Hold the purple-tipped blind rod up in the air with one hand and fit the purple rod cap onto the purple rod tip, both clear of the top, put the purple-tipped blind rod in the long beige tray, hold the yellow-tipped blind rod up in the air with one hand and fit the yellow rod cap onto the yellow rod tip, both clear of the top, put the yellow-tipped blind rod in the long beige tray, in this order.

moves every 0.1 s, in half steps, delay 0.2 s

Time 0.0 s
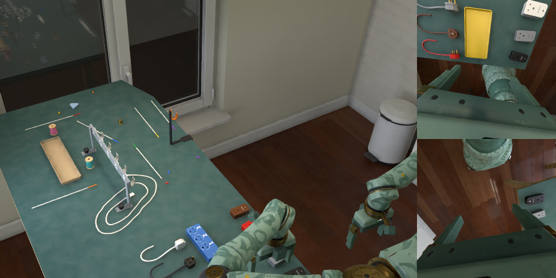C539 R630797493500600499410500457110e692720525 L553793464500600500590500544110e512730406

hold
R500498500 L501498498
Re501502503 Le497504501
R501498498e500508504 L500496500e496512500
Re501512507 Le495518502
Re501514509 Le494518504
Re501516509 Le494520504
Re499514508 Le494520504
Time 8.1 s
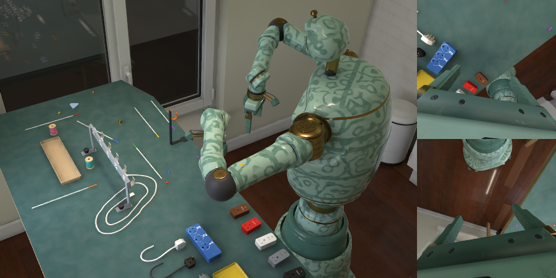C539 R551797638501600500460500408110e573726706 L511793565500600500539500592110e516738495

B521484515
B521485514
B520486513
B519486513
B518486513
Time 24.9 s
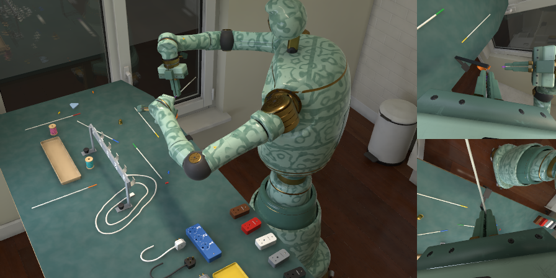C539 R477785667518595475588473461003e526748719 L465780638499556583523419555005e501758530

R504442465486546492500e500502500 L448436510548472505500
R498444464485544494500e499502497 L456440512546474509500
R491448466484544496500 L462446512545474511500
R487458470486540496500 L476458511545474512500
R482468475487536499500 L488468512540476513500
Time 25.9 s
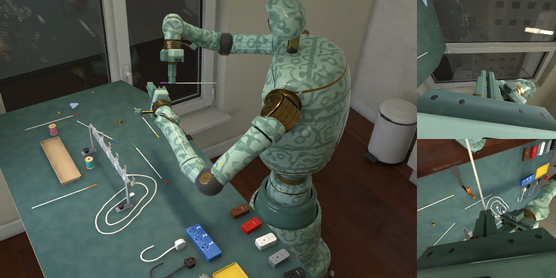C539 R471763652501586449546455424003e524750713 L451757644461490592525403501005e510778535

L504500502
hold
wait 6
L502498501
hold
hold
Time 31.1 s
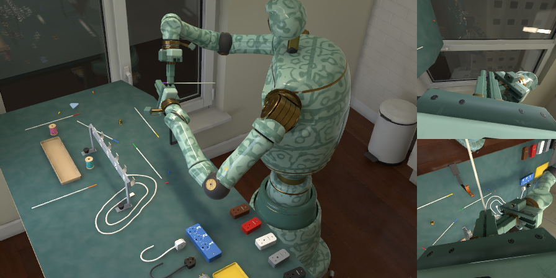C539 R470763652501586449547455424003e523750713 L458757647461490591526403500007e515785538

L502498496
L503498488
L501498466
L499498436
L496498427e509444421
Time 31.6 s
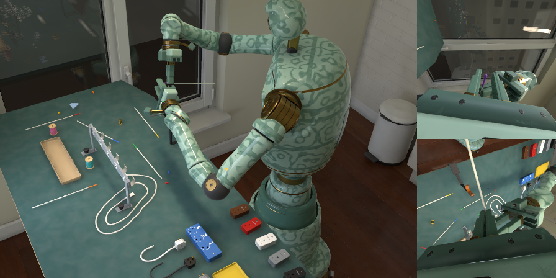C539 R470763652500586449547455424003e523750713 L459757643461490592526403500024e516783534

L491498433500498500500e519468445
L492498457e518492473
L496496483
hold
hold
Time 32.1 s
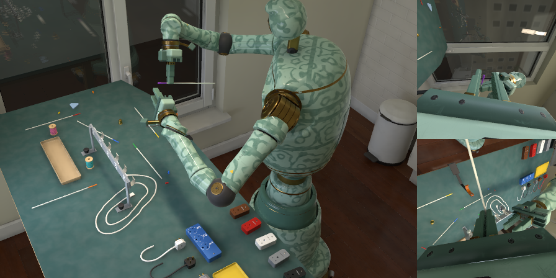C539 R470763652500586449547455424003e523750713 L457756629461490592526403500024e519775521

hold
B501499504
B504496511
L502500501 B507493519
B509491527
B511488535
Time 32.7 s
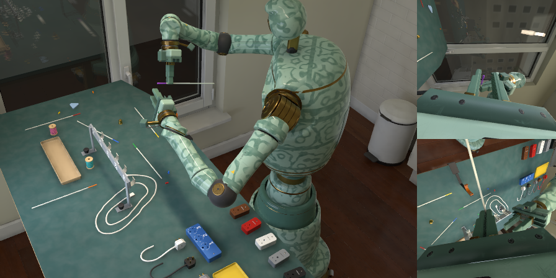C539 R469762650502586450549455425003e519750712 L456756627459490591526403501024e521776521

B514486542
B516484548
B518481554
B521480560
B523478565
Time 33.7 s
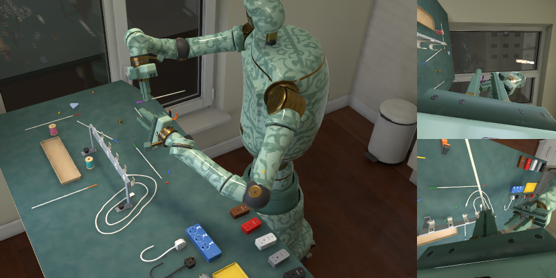C539 R450762617522586455575455451003e468750693 L448756591425490566523403511024e552776521

B527475577
B527474576
B526475576
B525476573
B524477569
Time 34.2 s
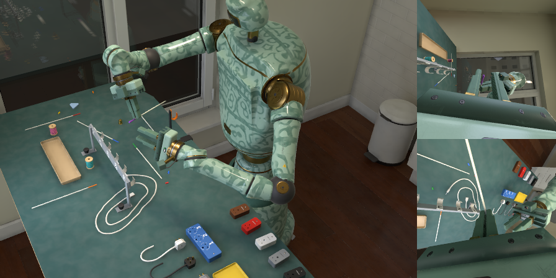C539 R445763590535586463586455476003e440750668 L451756565409490541519403518024e571776529

B523478566
B521480560
B519481555
B517483550
B514486543
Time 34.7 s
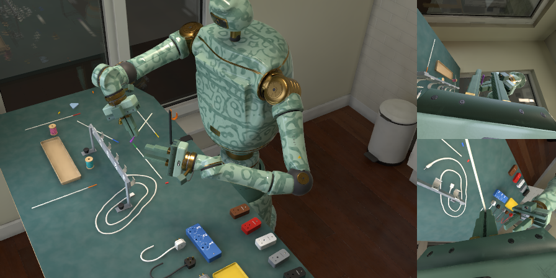C539 R447763567543586473589455498003e424750643 L459756544402490517514403522024e585776539

B512488535
B510490529
B507493521
B504495513
hold
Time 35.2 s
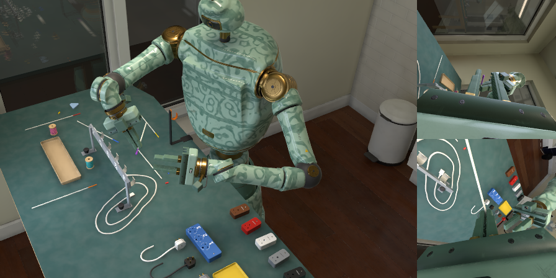C539 R452763554546586480589455511003e418750628 L467756534401490502510403524024e591776546

hold
hold
hold
R484512513502496505500
R463526526502492510500
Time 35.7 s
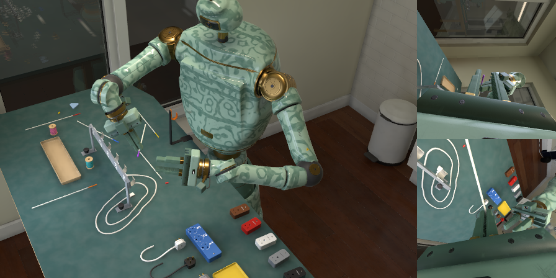C539 R452763553547586480588455513003e417750627 L468756533401490501510403524024e591776546

R442538539504488510500
R428546547507486514500
R422550551506488516500
R420550551505488515500
R419548553503488514500
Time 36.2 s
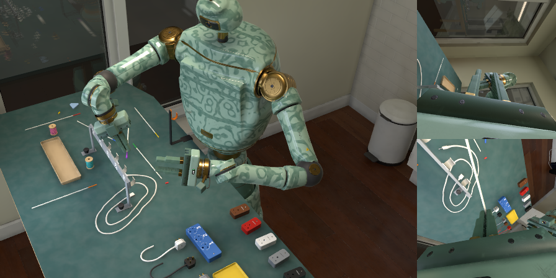C539 R438772563539591488591464520003e411750634 L468756533401490501510403524024e591776546

R419548553503490514500
R420548551503490512500
R420548551503490512500
R420548551503490514500
R420548551503490514500
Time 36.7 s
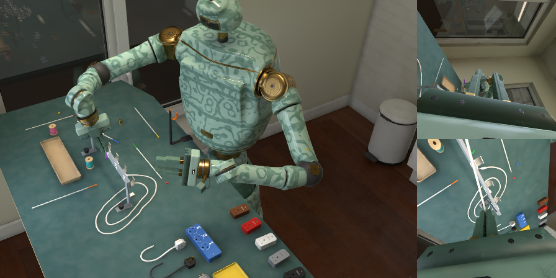C539 R413788579528596494592475529003e401751652 L468756533401490501510403524024e591776546

R421550549503490512500
R422552550502488512500
R423552548501488513500
R423554548500490515500e496518535
R427560545500488515500
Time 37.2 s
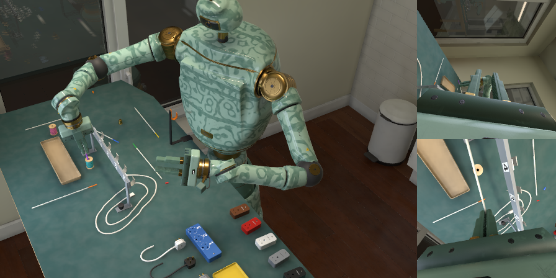C539 R391802593516599499591485539003e397752665 L468756533401490501510403524024e591776546

R430564542501488518500
R439566535501488518500
R453564528499488517500
R473550517498492510500
R490534504
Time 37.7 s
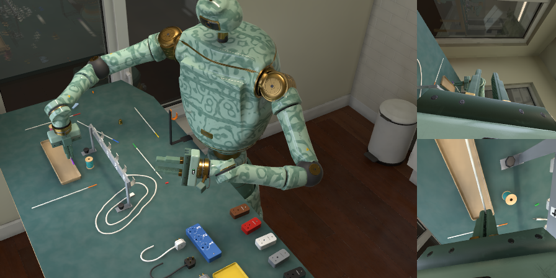C539 R374820604502600501587498550003e398758671 L468756533401490501510403524024e591776546

R498516499
hold
R502498501
hold
hold
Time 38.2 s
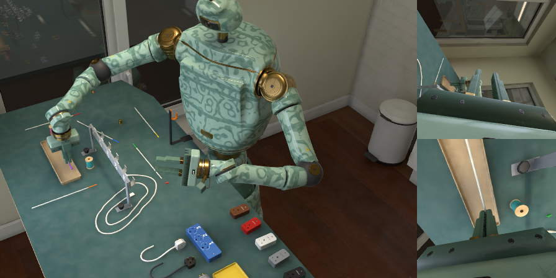C539 R372825605500600500586500551003e399760672 L468756533401490501510403524024e591776546

hold
hold
hold
R501498498
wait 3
R501510498
R500524496
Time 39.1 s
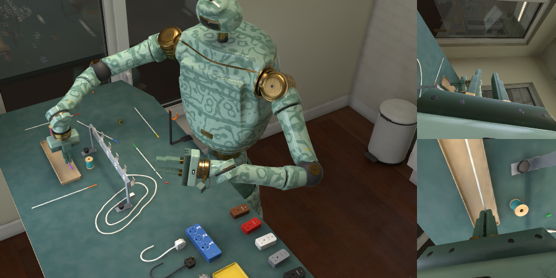C539 R372825605500600500586500551003e399760671 L468756533401490501510403524024e591776546

R496536494
R496540494499498502500
R499532497
R500520500
R500512500
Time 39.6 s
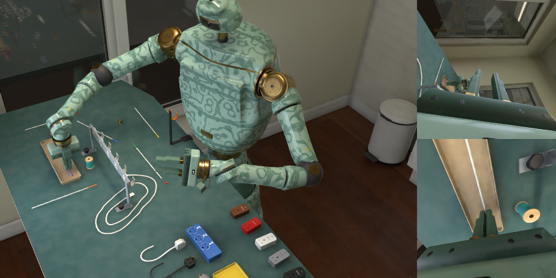C539 R372834603500600500586500552003e401764668 L467756533401490501510403524024e591776546

R500508500
R500506500
hold
hold
R499500502500500500510
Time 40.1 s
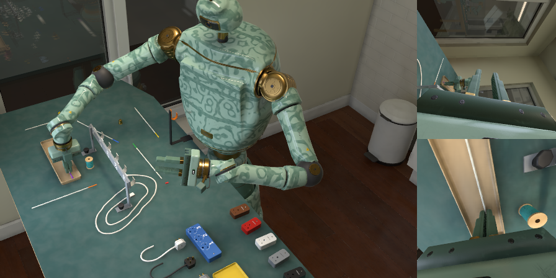C539 R372836603500600500586500552003e402765667 L468756533401490501510403524024e591776546

hold
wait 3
R502500501
R502498501
R502490501
R500480500
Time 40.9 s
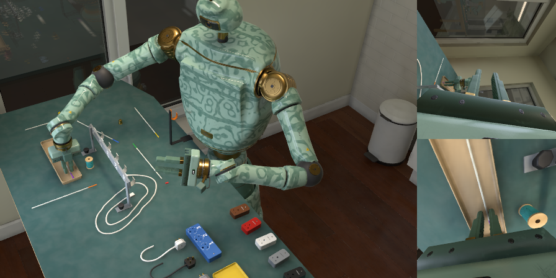C539 R372836603500600500586500552013e402765667 L468756533401490501510403524024e591776546

R500472500
R502468501
R502478501
hold
R499498502
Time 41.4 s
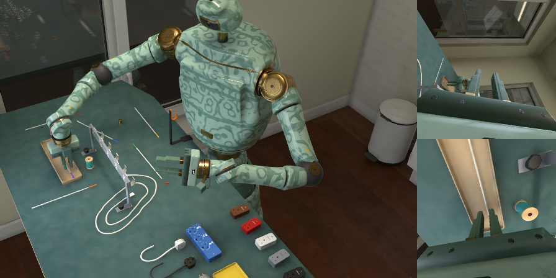C539 R372830603500600500586500552013e400762669 L468756533401490501510403524024e591776546

hold
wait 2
R500490500500500500511
R500480504
R498468514500492500500
R494458524500480500500
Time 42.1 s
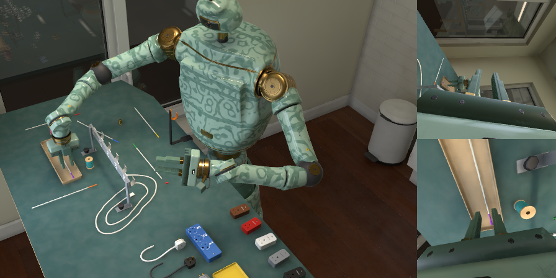C539 R372828604500600500586500552024e400761670 L468756533401490501510403524024e591776546

R488458538500466500500
R484464552501454498500
R479470565500450500500
R476474577500448500500
R473480584500448500500
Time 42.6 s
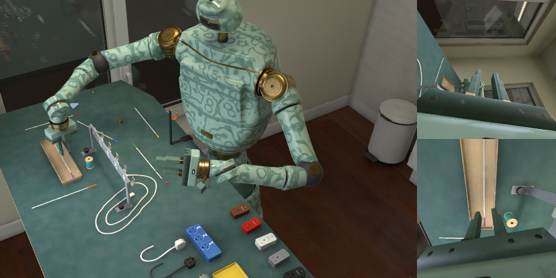C539 R368818616499600500563500578024e396754682 L468756533401490501510403524024e591776546

R471484590500450500500
R471490594503450499500
R471492594503452499500
R469494593500452500500
R469496593500452500500
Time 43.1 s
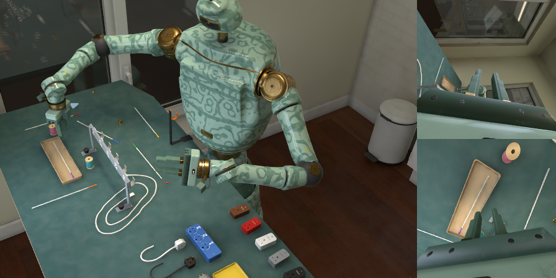C539 R360814641500600500519500598024e397746702 L468756533401490501510403524024e591776546

R468498595500454500500
R471500594500454500500
R469502593500452500500
R469506593502452501500
R470508591501450503500
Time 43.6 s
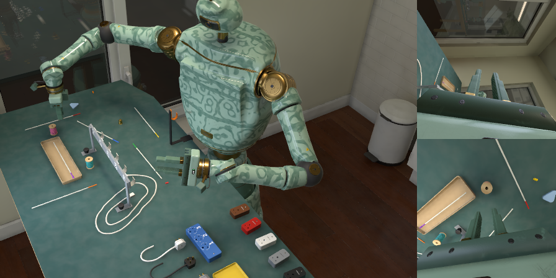C539 R352814667501600500473500596024e402739716 L468756533401490501510403524024e591776546

R472510590499448502500
R473514584500448500500
R475518574502448501500
R480524563502448501500
R483528551499448502500
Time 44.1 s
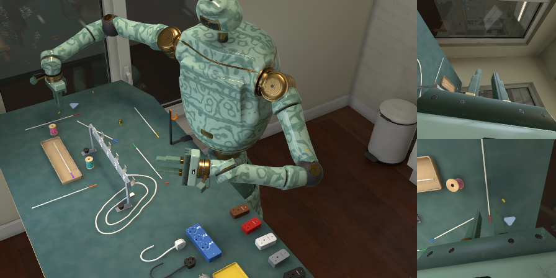C539 R344817691500600500430500572024e405736721 L468756533401490501510403524024e591776546

R487530536499452502500
R492530523502460501500
R498522510502472501500
R498512504500484500500
hold
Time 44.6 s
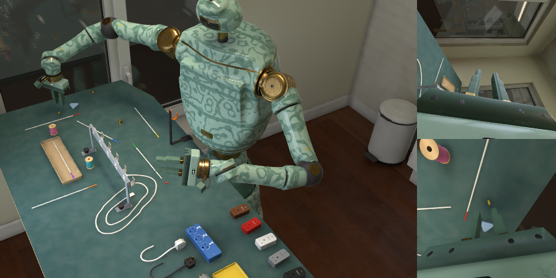C539 R341825700500600500408500539024e404739720 L467756533401490501510403524024e591776546

R502502501
hold
hold
R500498500
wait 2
R497510501
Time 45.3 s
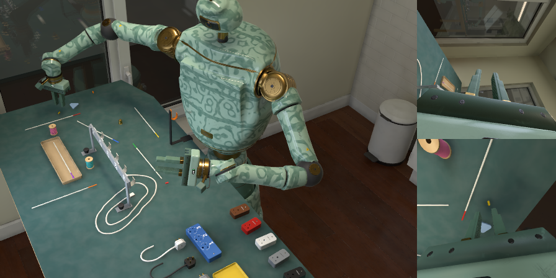C539 R342826700500600500407500536024e404739720 L468756533401490501510403524024e591776546

R493522501
R491534501
R493538501
R497530503
R499520502
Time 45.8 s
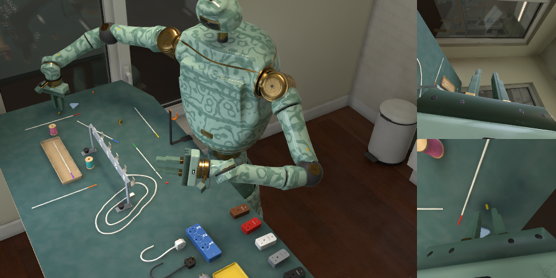C539 R340833700501600500407501536024e403745715 L467756533401490501510403524024e591776546

R500514500
R500510500
R500506500
R500502500
hold
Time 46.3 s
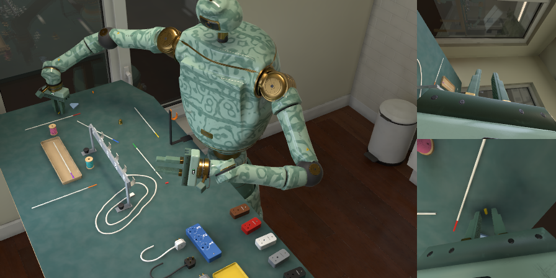C539 R340837701500600500407500536024e402747714 L468756533401490501510403524024e591776546

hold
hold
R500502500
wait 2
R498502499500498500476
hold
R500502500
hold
